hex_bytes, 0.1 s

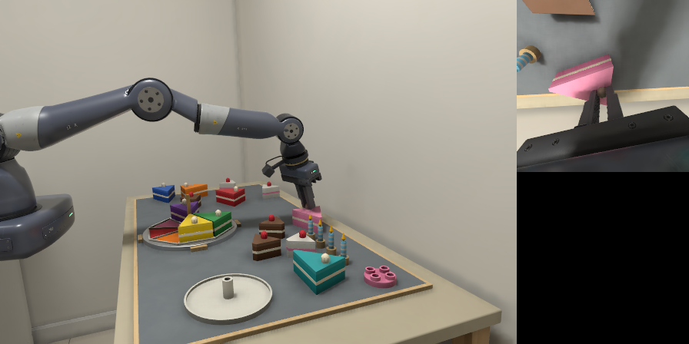R 125 279 962, 24 96 17, -58 0 81, 14. Base. Camera 348, -1 19 98, 100 5 0

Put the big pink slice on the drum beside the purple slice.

7E1801791800800800E90800800800
